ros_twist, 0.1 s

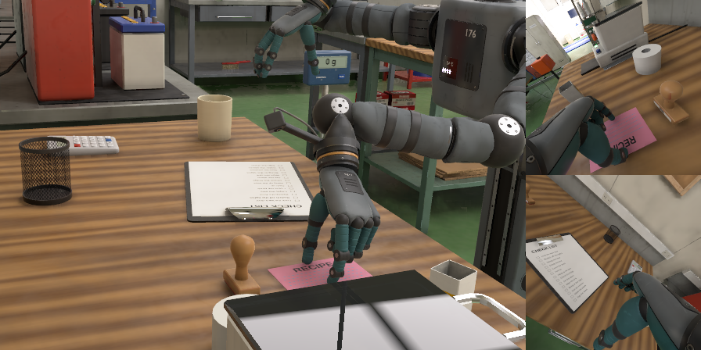R 406 -169 190, 0 0 -100, 100 0 0, 96, tips 15 -12 123, 21 106 124, 4 106 125, -13 107 122, -28 104 102. L 583 345 16, 26 2 -97, 2 -100 -2, 37, tips 16 -10 124, 15 -80 126, 6 -44 70, -10 -41 63, -22 -40 57. Camera 993 1083 423, -37 -87 -32, -92 38 4

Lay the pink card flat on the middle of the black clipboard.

right_twist: {linear: {x: 0.000, y: 0.000, z: 0.000}, angular: {x: 0.00, y: 0.00, z: 0.00}}
right_gripper: {position: 0.096}
right_thumb: {thumb_x: 0.000, thumb_y: 0.000, thumb_z: 0.000}
right_index: {index_x: 0.000, index_y: 0.000, index_z: 0.000}
right_middle: {middle_x: 0.000, middle_y: 0.000, middle_z: 0.000}
right_ring: {ring_x: 0.000, ring_y: 0.000, ring_z: 0.000}
right_little: {little_x: 0.000, little_y: 0.000, little_z: 0.000}
left_twist: {linear: {x: -0.002, y: 0.001, z: 0.058}, angular: {x: 0.00, y: 0.00, z: 0.00}}
left_gripper: {position: 0.034}
left_thumb: {thumb_x: 0.000, thumb_y: 0.000, thumb_z: 0.000}
left_index: {index_x: 0.001, index_y: -0.009, index_z: 0.002}
left_middle: {middle_x: 0.000, middle_y: 0.000, middle_z: 0.000}
left_ring: {ring_x: 0.000, ring_y: 0.000, ring_z: 0.000}
left_little: {little_x: 0.000, little_y: 0.000, little_z: 0.000}
